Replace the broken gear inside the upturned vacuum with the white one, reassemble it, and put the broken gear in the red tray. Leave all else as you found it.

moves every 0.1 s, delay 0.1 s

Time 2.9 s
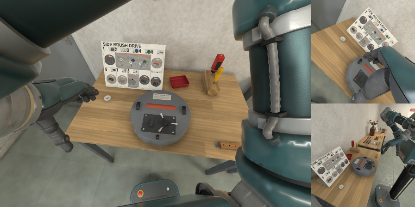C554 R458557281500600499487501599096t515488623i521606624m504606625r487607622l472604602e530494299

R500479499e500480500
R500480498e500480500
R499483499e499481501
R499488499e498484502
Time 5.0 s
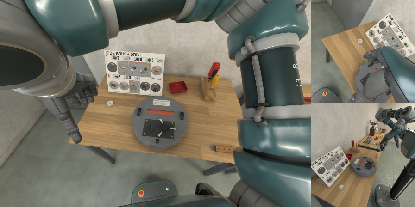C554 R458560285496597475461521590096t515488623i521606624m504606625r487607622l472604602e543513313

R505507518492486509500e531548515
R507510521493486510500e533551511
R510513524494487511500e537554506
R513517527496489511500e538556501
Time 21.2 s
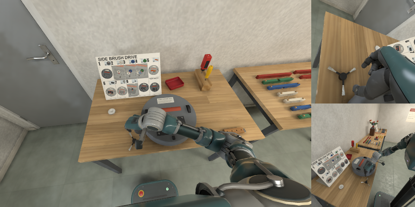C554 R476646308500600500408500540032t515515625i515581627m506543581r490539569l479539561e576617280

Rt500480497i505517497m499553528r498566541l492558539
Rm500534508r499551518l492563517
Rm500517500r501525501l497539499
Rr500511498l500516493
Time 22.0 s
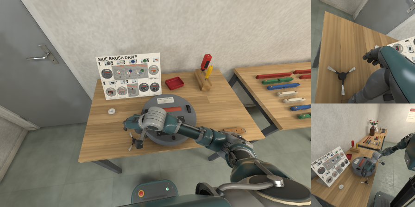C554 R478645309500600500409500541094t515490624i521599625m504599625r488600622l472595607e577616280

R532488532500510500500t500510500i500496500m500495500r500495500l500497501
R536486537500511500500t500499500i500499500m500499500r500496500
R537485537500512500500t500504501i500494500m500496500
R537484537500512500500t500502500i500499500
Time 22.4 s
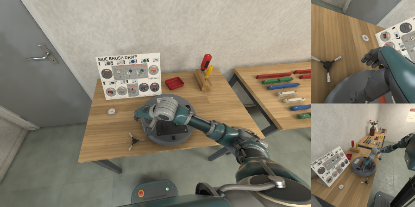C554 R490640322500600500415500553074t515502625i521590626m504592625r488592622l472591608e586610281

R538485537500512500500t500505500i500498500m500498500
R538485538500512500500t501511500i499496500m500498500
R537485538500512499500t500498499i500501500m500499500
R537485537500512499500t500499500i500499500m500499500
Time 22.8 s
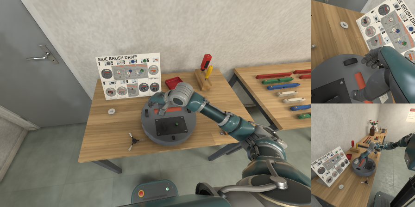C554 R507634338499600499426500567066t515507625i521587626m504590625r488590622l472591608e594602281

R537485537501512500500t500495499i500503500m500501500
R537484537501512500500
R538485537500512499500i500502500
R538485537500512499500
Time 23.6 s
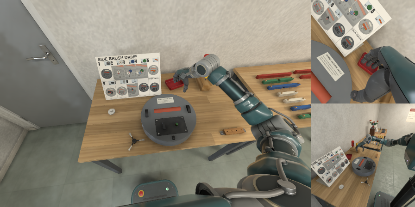C554 R540622371500600499455500589070t515505624i521589626m504590625r488590622l472591608e599592286

R537485537500512499500
R537485537501512500500
R535486535501511500500
R527488527501509499500
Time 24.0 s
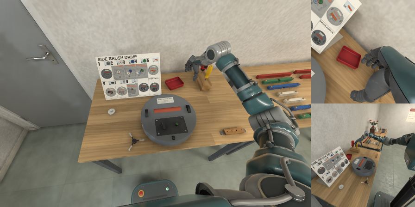C554 R556616387499600499471501596070t515505624i521589626m504590625r488590622l472591608e596587292

R517491517501506499500
R508495507
hold
hold
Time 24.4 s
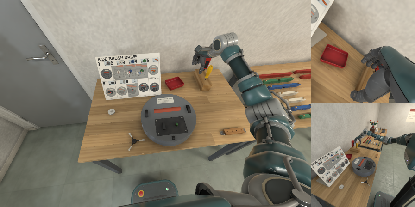C554 R565612396500600499480501598070t515505624i521589626m504590625r488590622l472591608e593584296

hold
hold
B505496500
B514489499
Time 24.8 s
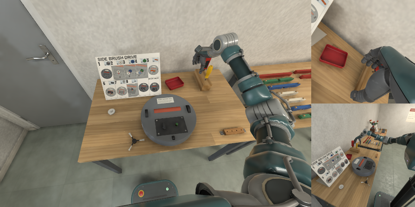C554 R565612396500600500480500598070t515505624i521589626m504590625r488590622l472591608e593584296

B525480498
B534473497
B541468497
B545464497
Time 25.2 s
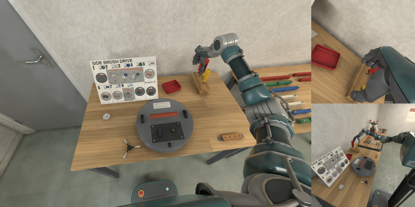C554 R566612397500600500480500598070t515505624i521589626m504590625r488590622l472591608e592584295

B546463497
B545463497
B542466497
B538470497
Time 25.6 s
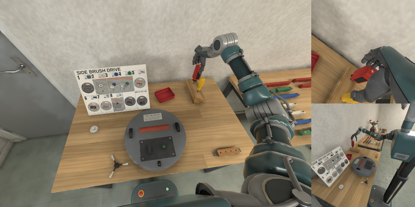C554 R565612396500600500480500598070t515505624i521589626m504590625r488590622l472591608e591584293

B531476498
B521483499
B511491499
hold
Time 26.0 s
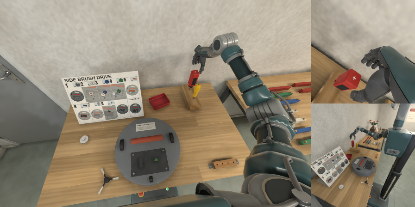C554 R565612395500600500480500598070t515505624i521589626m504590625r488590622l472591608e592584294

hold
hold
hold
hold
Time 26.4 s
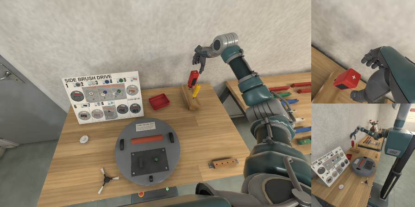C554 R565612396500600500480500598070t515505624i521589626m504590625r488590622l472591608e594584296

hold
hold
hold
hold
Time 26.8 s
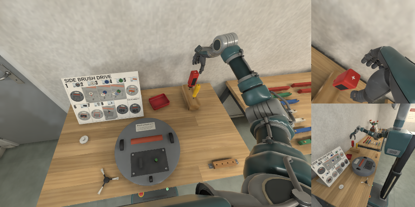C554 R565612396500600500480500598070t515505624i521589626m504590625r488590622l472591608e593584296

hold
R497512497500503500500i500501500r500496500l500497501
R494525496500505499500t500508500i500497500m500498500
R495536496t500502500i500499500r500499500
R498539498t500505500i500498500r500499500
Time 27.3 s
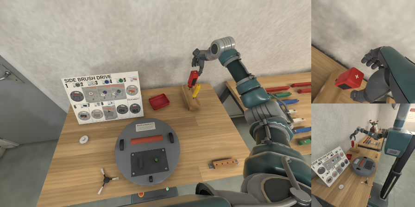C554 R564617396501600500484500599068t515506624i521589626m504589625r488587622l472589609e593587295

R499537498500501500500t500515499i500492500m500494500
R499529499t500502500i500499500m500499500
R499515499t500496500i500500499m500499500
R499504498i500503500
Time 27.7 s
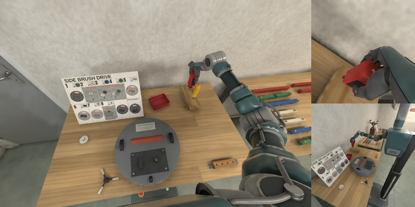C554 R564633395501600499485501599052t515517624i521583626m504585625r488587622l472588609e591592293

Ri500501500
Rt500503500i500496500m500497500r500497500l500497500
Rt500505500m500495500r500495500l500495500
Ri500495500m500495500r500495500
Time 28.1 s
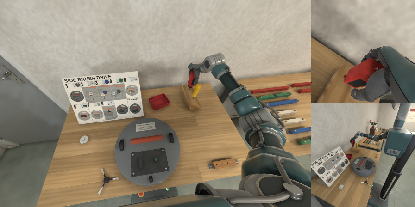C554 R564634395501600500485501599061t515509624i521585625m504585625r488586622l472588609e591593292

R499499499t500504500i500495500m500495500r500495500l500496500
Rt500504500i500495500m500495500r500495500l500496500
Ri500495500m500495500r500495500l500496500
Rt500504500i500495500m500495500r500495500l500496500
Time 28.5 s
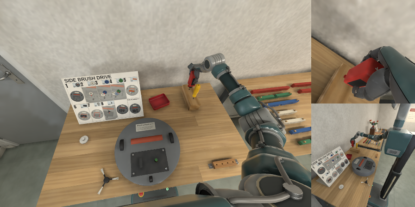C554 R564634395501600500485501599049t515515625i521578625m504579625r488579622l472581609e591593292

Rt500504500i500495500m500495500r500495500l500496500
Rt500504500i500501500m500495500r500495500l500496500
Rt500504500i500502500m500499500r500495500l500495500
Rt500501500i500499500r500495500l500494500
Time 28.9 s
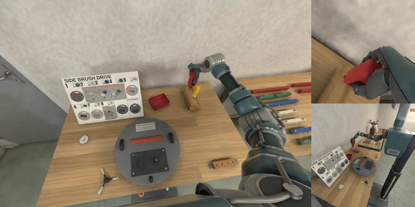C554 R564634395501600500485500599040t515519625i521574625m504574626r488573622l472576609e591593292

Rt500511498i500492499m500496499
Rt501521495i500487498m500492498
Rt502528492i500485497m500490497r500495499
hold
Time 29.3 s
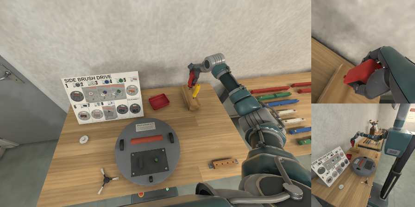C554 R564634395501600500485500599037t515522624i521573625m504574626r488569622l472571609e591593292

Rt502528492i499484496m501489497l500498500
Rr500496499
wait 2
R499489499
R499479499
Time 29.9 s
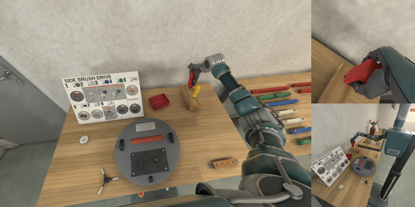C554 R564634395501600499485501599036t516522624i521573625m504573626r487567622l472569609e591593292

R499465499
R499458497
R498455498
R498458498
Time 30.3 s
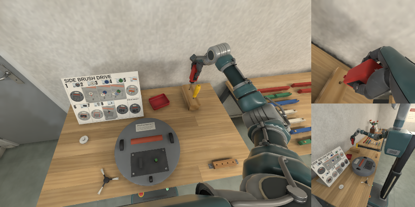C554 R564620395501600500486500599036t516522624i521573625m504573626r487566621l472569609e592589294

R498465499
R499473498
R499485498
hold
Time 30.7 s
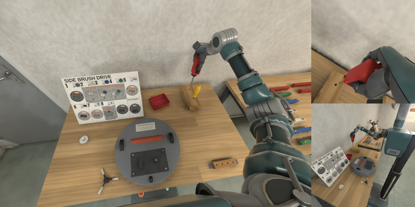C554 R564607395501600500486500599036t516522624i521573625m504573626r487566621l472569609e593584297

R499498499
hold
hold
R499498498
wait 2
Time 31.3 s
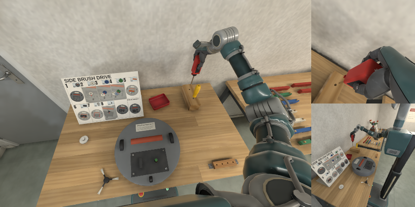C554 R564607395501600500486501599036t516522624i521573625m504573626r487566621l472569609e593583297

R499498498
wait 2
Rt500528491r501497499 B497502500
B490508501
B479517502
R497495495 B468525502
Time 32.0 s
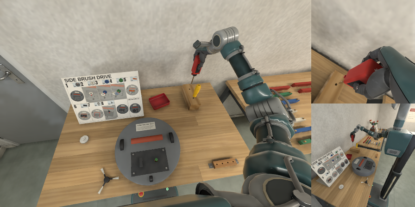C554 R564607394501600499486501599036t516522624i521573625m504573626r487566621l472569609e592583296

B459532503
B453536503
B450538504
B451537503
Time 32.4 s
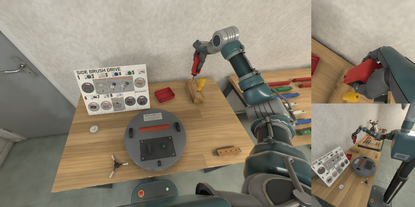C554 R563606394501600500486500599036t515522624i521573625m504573626r487566621l472569609e593583296

B455535503
B461531503
B468524503
B478516502
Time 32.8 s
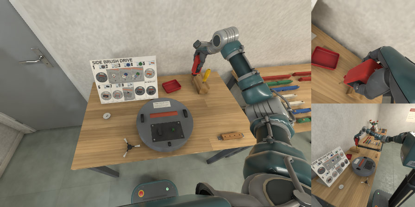C554 R564606395501600500486500599036t515522624i521573625m504573626r487566621l472569609e593583298

B490508501
hold
hold
hold
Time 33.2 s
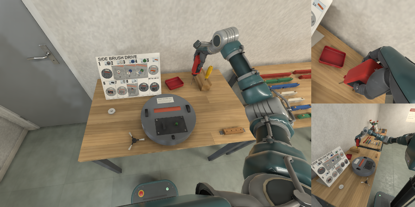C554 R564607396501600500486500599036t515522624i521573625m504573626r487566621l472569609e593583298

hold
hold
hold
hold
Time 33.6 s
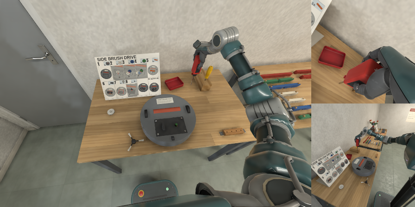C554 R564606395501600500485500599036t515522624i521573625m504573626r487566621l472569609e593583297

hold
hold
R493498492500497500500
R486498484500493500500
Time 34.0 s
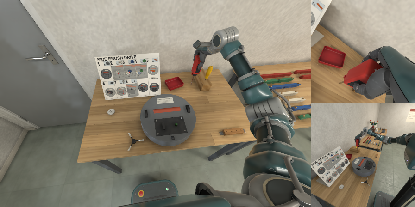C554 R564607395501600500486501599036t515522624i521573625m504573626r487566621l472569609e593583297

R479499475500488500500
R473500470500484500500
R470500467500482500500
R469500466500482500500
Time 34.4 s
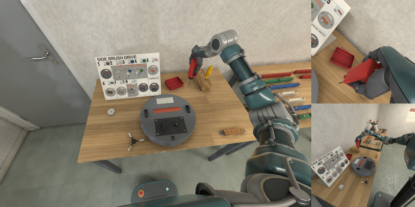C554 R556607386501600500470501595036t515522624i521573625m504573626r487566621l472569609e596585293

R468500466500482500500
R469500466499482500500
R469500466499482500500
R469500466500482500500
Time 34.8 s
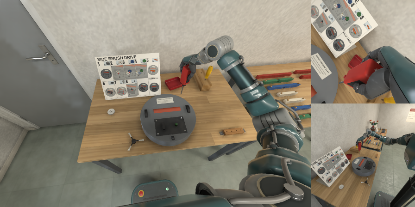C554 R543607372501600500446501584036t515522624i521573625m504573626r487566621l472569609e598588289

R469500466500482500500i500484496m499489496
R469500466499482500500
R468500466499482500500
R468500466499482500500
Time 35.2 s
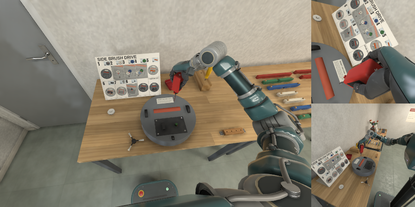C554 R530608358501600500425501567036t515522624i521573625m503573625r487566621l472569609e599590287

R469500466500482500500
R470500466500482501500
R469500466499482501500
R470501468499483500500
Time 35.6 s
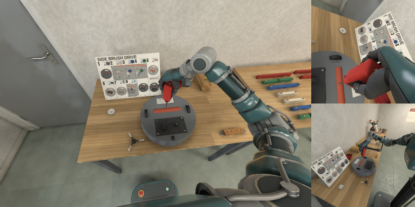C554 R517608344501600500410501544036t515522624i521573625m503573625r487566621l472569609e596592288

R474504472500486500500
R479508477500490500500
R486509484500495500500
R492508491
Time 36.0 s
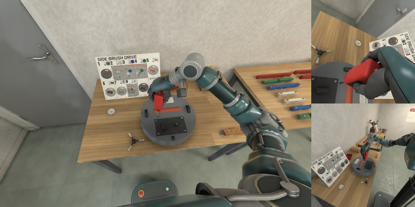C554 R506611333501600500403501525036t515522624i521573625m503573625r487566621l472569609e592595290

R497504496
R499501498
R499499499
hold
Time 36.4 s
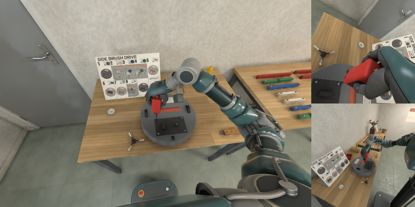C554 R504613331501600500403501523036t515522624i521573625m503573625r487566621l472569609e592597289

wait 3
R499499499
hold
R499499499
hold
hold
R501500499
R502501499
R501502499
